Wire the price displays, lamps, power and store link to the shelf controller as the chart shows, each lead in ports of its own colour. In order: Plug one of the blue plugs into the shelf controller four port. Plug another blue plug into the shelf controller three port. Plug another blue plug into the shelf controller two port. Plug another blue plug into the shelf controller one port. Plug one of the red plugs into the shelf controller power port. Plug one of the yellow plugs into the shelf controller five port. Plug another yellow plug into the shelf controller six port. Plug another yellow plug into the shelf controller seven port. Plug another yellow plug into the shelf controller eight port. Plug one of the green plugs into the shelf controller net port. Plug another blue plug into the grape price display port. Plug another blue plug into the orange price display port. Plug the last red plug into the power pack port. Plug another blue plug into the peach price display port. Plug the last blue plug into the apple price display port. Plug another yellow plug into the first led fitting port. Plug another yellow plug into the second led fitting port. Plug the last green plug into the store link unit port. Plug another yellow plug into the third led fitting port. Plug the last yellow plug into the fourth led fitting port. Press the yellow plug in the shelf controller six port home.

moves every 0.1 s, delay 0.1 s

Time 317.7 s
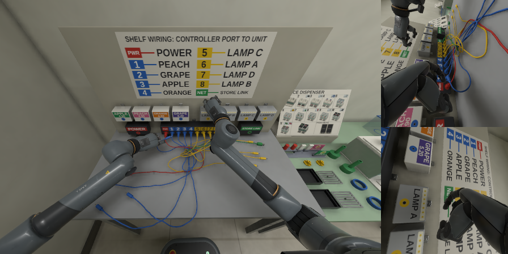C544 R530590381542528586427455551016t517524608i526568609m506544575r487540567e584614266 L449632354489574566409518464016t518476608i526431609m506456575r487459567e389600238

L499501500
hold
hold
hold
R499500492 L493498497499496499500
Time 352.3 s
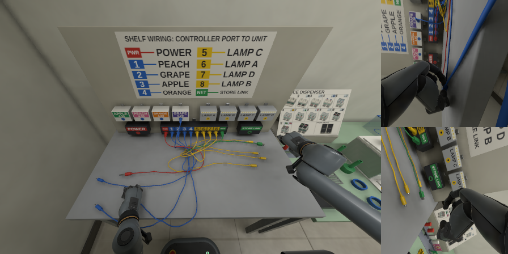C544 R614620341552581528475483595015t517524608i526569609m506543574r487540566e622578219 L429653296430564532478523405000t516466607i525444610m506456569r487459561e432601176

Lt503491496i499512492m500500497r500499497
Lt503492497i499511493m500500497
Lt503492496m500500497
Lm500499498r500499499
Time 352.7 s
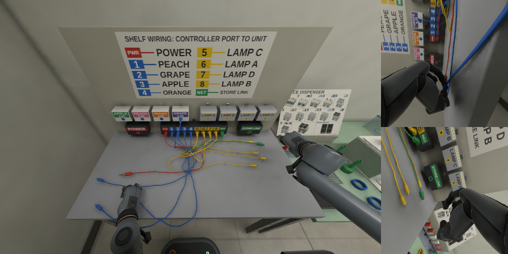C544 R614620341552581528475483595015t517524608i526569609m506543574r487540566e622578219 L429650296430564532478523405000t516466607i525444610m506456566r487459558e433601176

hold
hold
L500496506
L500491514
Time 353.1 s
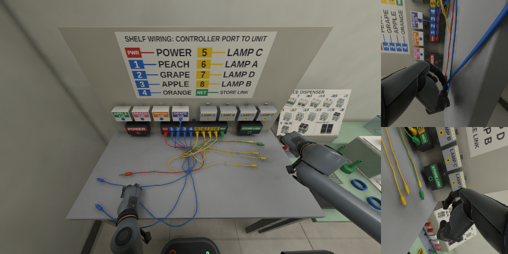C544 R614620341552581528475483595015t517524608i526569609m506543574r487540566e622578219 L429650296430564532478523405001t516467607i525444610m506455563r486458556e433601176

L500485524
L500480532
L500478536t503490496i499512492
L500478536t503488495i499514490
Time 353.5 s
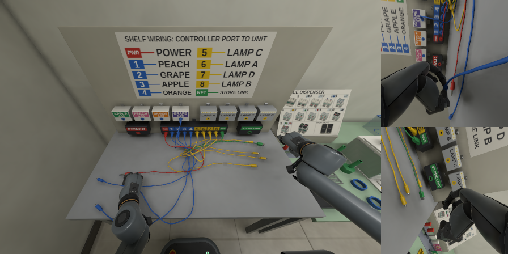C544 R614620341552581528475483595015t517524608i526569609m506543574r487540566e622578219 L429644306430564532478523405001t516467607i525444610m506455563r486458556e436608183

L502477535500503501500t504486494i499515489
L505477534499506502500t504484492i499517487
L508479531499509502500t504482491i498519485
L511480529498512503500t505480490i499520484
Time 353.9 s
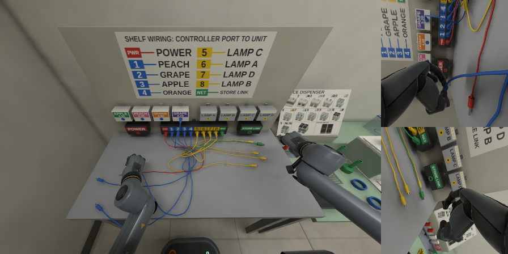C544 R614620341552581528475483595015t517524608i526569609m506543574r487540566e622578219 L430633324431563536472522407001t516467607i525444610m506455563r486458556e437618198

L515481526497516504500e473506531
R500500500 L519481524497520505500
L520482523496523506500
L521483522496525506500
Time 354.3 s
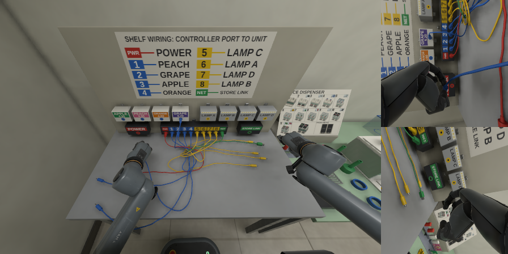C544 R614620341552581528475483595015t517524608i526569609m506543574r487540566e622578219 L436626334437561548451516414000t516467607i525444610m506455563r486458556e426621211

L521482522496525506500
L522482523496525506500
L521483523495525506500
L520483523495525506500
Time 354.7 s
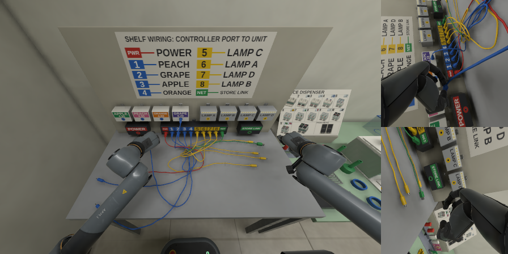C544 R614620341552581528475483595015t517524608i526569609m506543574r487540566e622578219 L448617347455559567418504442000t516467607i525444610m506455563r486458556e408616229

L519485523496524505500
L517488524496521504500
L513493525496516503500
L509498526497512502500
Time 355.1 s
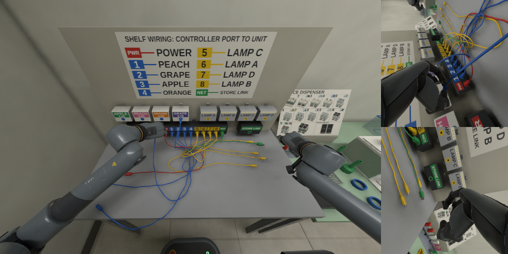C544 R614620341552581528475483595015t517524608i526569609m506543574r487540566e622578219 L456612357473561575405494470000t516467607i525444610m506455563r486458556e395604248

L504504526499507501500
L501508525500503500500
L500508519
L500506513
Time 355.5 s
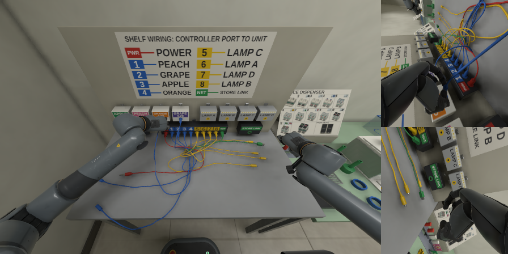C544 R614620341552581528475483595015t517524608i526569609m506543574r487540566e622578219 L459613369481562576402491482000t516467607i525444610m506455563r486458556e394599259

L500503506t505482491
Lt505487494i499516488m500500499r500499499
Lt504491496i499512491
Lt503492497i499511492
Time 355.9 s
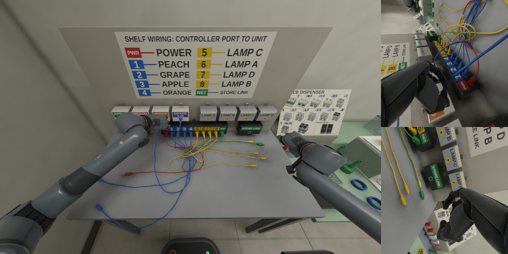C544 R614620341552581528475483595015t517524608i526569609m506543574r487540566e622578219 L459615372481562576402492482001t516467607i525444610m506455563r486457556e396599261

hold
Lm500500501
hold
hold
L499499504497500500500
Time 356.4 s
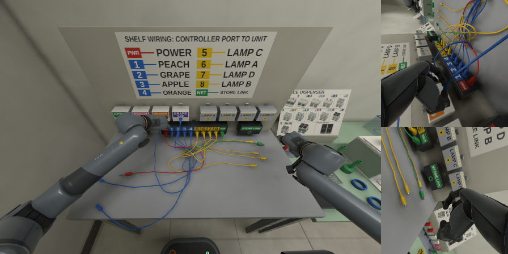C544 R614620341552581528475483595015t517524608i526569609m506543574r487540566e622578219 L459614372481562576402492482001t517467608i525444610m506455563r486457556e396599261

L499499507495500500500
L500499507
L500500506
L500499505
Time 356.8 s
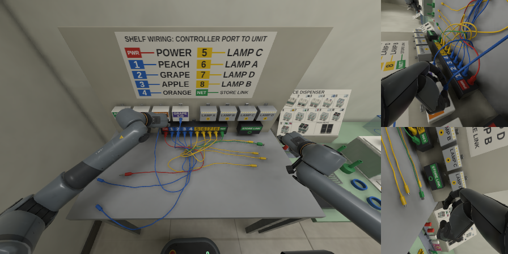C544 R614620341552581528475483595015t517524608i526569609m506543574r487540566e622578219 L458614374481565574402491482001t517467608i525444610m506455563r486457556e396597264

L500499504
L500500504
L501500504
L500500503
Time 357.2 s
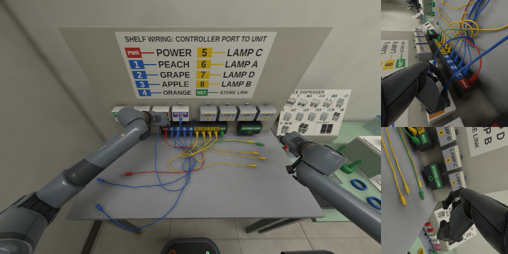C544 R614620341552581528475483595015t517524608i526569609m506543574r487540566e622578219 L458614376481565573402491483001t517467608i525444609m506455563r486457556e397597266

Lt502489496i499513491r500500501
Lt502486494i499514489
Lt503484493i499516488
Lt503482492i499518487
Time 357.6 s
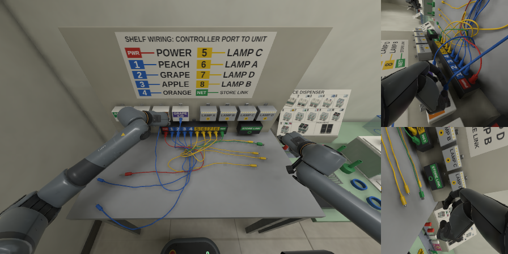C544 R614620341552581528475483595015t517524608i526569609m506543574r487540566e622578219 L458614376481565573402491483001t517468608i525445609m506455563r486457556e397597267

Lt504480490i499519485
Li499520484
hold
L500500502
L500499504501501500500
L500499505503501500500
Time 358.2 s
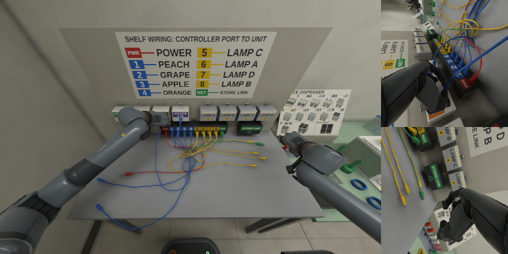C544 R614620341552581528475483595015t517524608i526569609m506543574r487540566e622578220 L459615377481565574402491483001t517468608i525445609m506455563r486457556e397597267

L499499507504501500500
L499500508503501500500
L498499510
L498499512
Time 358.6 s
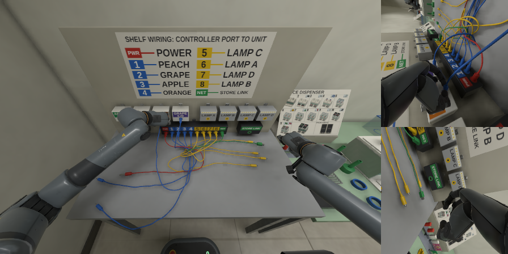C544 R614620341552581528475483595015t517524608i526569609m506543574r487540566e622578220 L459614379483562576402492484002t518468608i525445609m506455563r486457556e397597267

hold
hold
L498500506
Lt503479489i499519486
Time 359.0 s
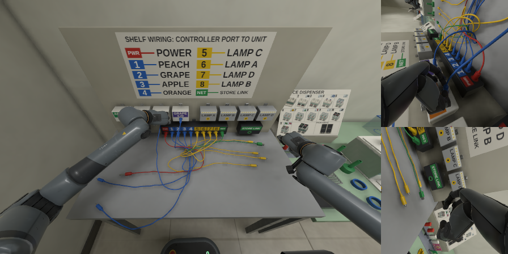C544 R614620341552581528475483595015t517524608i526569609m506543574r487540566e622578220 L459614380483562576402492484002t518468608i525445608m506455563r486457556e397597268

hold
hold
L499500503
L499500500
L500500499
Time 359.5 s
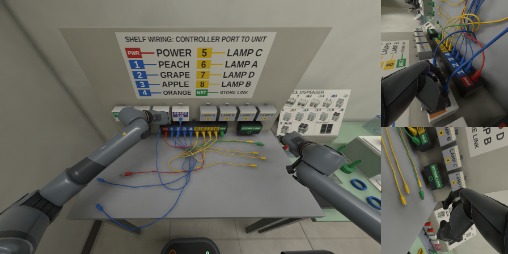C544 R614620341552581528475483595015t517524608i526569609m506543574r487540566e622578220 L459614379483562577402492484002t518468608i525445609m506455563r486457556e397597268

L500500498
L500500498t503481490i499518487
Lt503484492i499515489
Lt503485493i499515490
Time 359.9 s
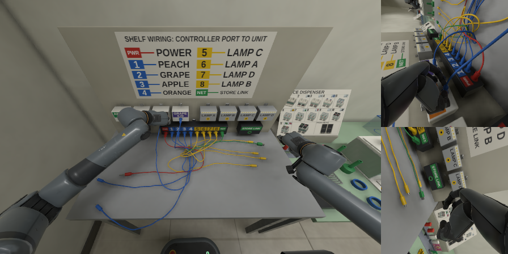C544 R614620341552581528475483595015t517524608i526569609m506543574r487540566e622578219 L458614379482562577402492484001t516468608i525445609m506455563r486457556e397597266

Lt503484492i499515489
Lt504482491i499517488
Lt504480489i499518486
Lt504479488i498519485
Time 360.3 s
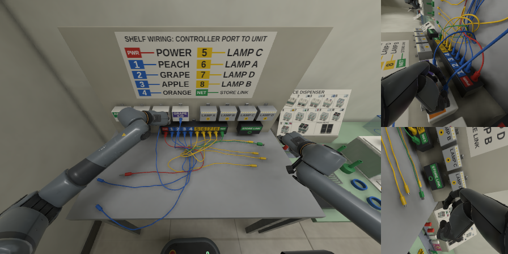C544 R614620341552581528475483595015t517524608i526569609m506543574r487540566e622578219 L458614379482562577402492484001t516468608i525445609m506455563r486457556e397597266

hold
Lt504484492i499515489
Lt502494498i500506497
L500499500t501501500i500499500
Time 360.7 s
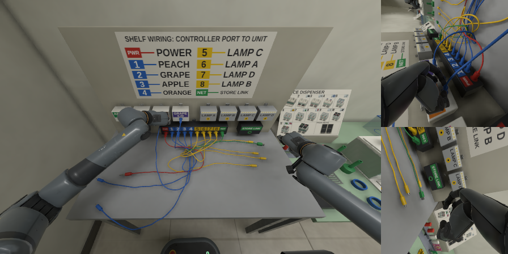C544 R614620341552581528475483595015t517524608i526569609m506543574r487540566e622578219 L458614379482562577402492484001t515467608i525445609m506455563r486457556e397597266

Lt500502500
Lt500503500i500498500
L501498498t500503500i500498500
L502495495t501505500i501493500m500500502r500501502
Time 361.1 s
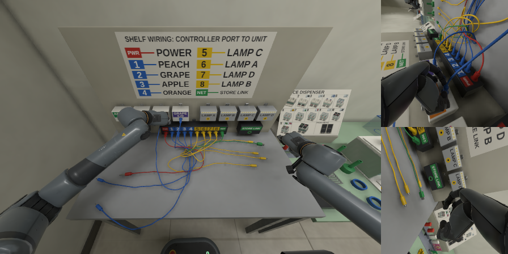C544 R614620341552581528475483595015t517524608i526569609m506543574r487540566e622578219 L459614379482562577402492484004t515470608i525443610m506455563r486457556e397597267

L503489491t501508500i501488499m500501506r500502505
L503484486t501505500m500500506r500503507
L504478479m500500506r500502506
L504474474i500499500m500500505r500501505e494499492
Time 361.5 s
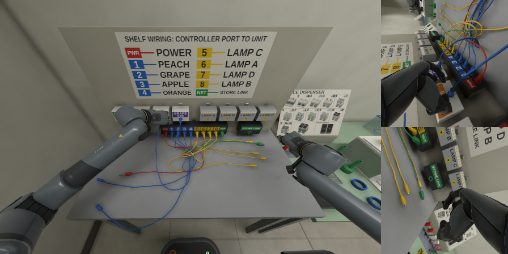C544 R614620341552581528475483595015t517524608i526569609m506543574r487540566e622578219 L460608374482562577402492484017t517477608i526432609m506455569r487459563e396596265

L501476469500496499500m500501505
L497483467500492498500
L491496471500485496500
L485507478500479493500
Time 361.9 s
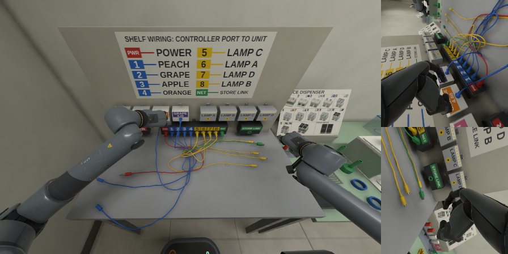C544 R614620341552581528475483595015t517524608i526569609m506543574r487540566e622578219 L460599360477562575403494475016t517477608i526431609m506456575r487460566e393597259

L483513481500476492500
L483515482501475492500
L483516482501475493500
L482516482500475493500
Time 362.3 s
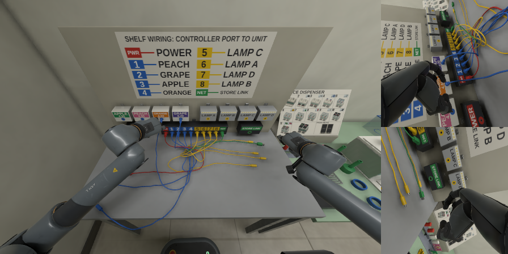C544 R614620341552581528475483595015t517524608i526569609m506543574r487540566e622578219 L451605351459565564418505443016t517477608i526432609m506456575r487460566e398607247

L482516483500475492500
L482516483500475493500
L482516483500475493500
L482516483501475493500
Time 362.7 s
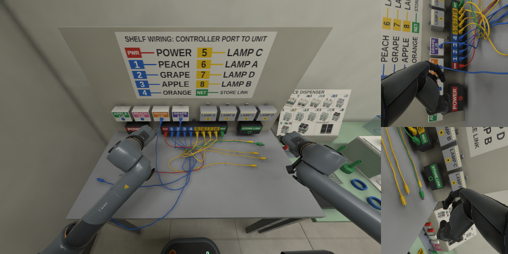C544 R614620341552581528475483595015t517524608i526569609m506543574r487540566e622578219 L444611343448570548442513419016t517477608i526432609m506456575r487460566e408616237

L481516483501475493500
L481516483500475493500
L481516484500476492500
L480516484500476492500
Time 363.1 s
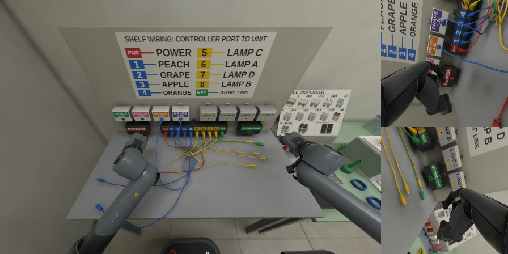C544 R614620341552581528475483595015t517524608i526569609m506543574r487540566e622578219 L435619334442577525483519403016t517477608i526432609m506456575r487460566e417620229

L480516483500475493500
L480515483500475493500
L480515484500476493500
L481514485500477493500
